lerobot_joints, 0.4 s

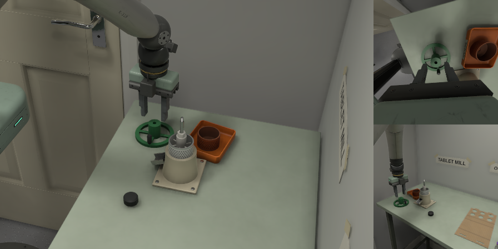R joints 11 38 46 111 -38 47 -27, 474 201 72, 0 0 -100, 99 -12 0, 44. Torso joints 538. Camera 770 -739 806, -17 77 -62, 97 25 4
{"j1.pos": 11.0, "j2.pos": 38.5, "j3.pos": 46.3, "j4.pos": 111.1, "j5.pos": -38.2, "j6.pos": 46.8, "j7.pos": -26.6, "grip.pos": 40, "t1.pos": 537.7}

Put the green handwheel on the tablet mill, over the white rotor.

{"j1.pos": 10.3, "j2.pos": 39.2, "j3.pos": 45.4, "j4.pos": 111.3, "j5.pos": -39.0, "j6.pos": 45.8, "j7.pos": -26.0, "grip.pos": 40, "t1.pos": 537.7}
